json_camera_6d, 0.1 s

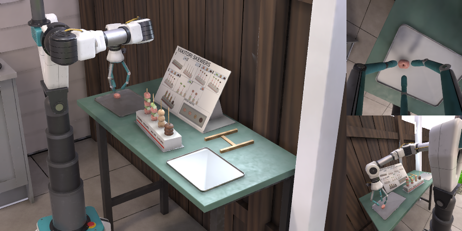R -283 -142 2732, 1 89 45, 56 37 -74, 40, tips 0 -26 199, 23 13 199, -23 13 200. Base. Camera 1156, -1 -89 -45
{"arm": {"position": [-0.283, -0.142, 2.732], "rotation": [0.827, -0.258, 0.499, 0.562, 0.366, -0.742], "gripper": 0.040, "thumb": [0.000, -0.026, 0.199], "index": [0.023, 0.013, 0.199], "middle": [-0.023, 0.013, 0.200]}, "base": [0.000, 0.000, 0.000]}

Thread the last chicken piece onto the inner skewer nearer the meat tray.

{"arm": {"position": [-0.285, -0.124, 2.740], "rotation": [0.842, -0.251, 0.478, 0.540, 0.371, -0.756], "gripper": 0.040, "thumb": [0.000, -0.026, 0.199], "index": [0.023, 0.013, 0.199], "middle": [-0.023, 0.013, 0.200]}, "base": [0.000, 0.000, 0.000]}
